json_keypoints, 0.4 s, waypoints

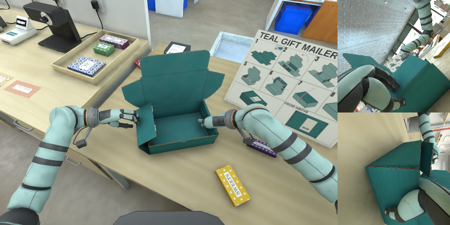R 494 -147 27, 63 6 -77, -11 99 -1, 5, tips 11 30 104, 17 46 104, 3 48 104. L 447 126 83, 13 -66 -74, -14 73 -67, 20, tips 13 -24 105, 18 -55 105, 3 -57 105. Base. Head 0 45. Camera 144 2 547, 61 0 -80, 0 -100 0
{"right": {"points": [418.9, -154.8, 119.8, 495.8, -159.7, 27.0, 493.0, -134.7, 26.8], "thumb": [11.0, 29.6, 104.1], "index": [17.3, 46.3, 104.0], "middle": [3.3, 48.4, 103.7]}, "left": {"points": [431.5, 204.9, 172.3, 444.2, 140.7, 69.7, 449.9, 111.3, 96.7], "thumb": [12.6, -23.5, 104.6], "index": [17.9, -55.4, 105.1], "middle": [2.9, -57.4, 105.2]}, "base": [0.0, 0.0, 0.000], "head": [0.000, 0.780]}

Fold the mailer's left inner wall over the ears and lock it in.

{"right": {"points": [419.1, -156.8, 115.2, 496.9, -157.8, 23.3, 494.5, -137.8, 23.2], "thumb": [11.7, 44.0, 98.9], "index": [16.9, 39.4, 100.9], "middle": [3.4, 47.2, 103.3]}, "left": {"points": [438.9, 165.9, 175.2, 451.1, 105.4, 69.8, 457.7, 71.2, 100.3], "thumb": [12.6, -20.3, 104.6], "index": [18.2, -61.2, 105.8], "middle": [4.2, -59.9, 105.3]}, "base": [0.4, -0.1, 0.000]}
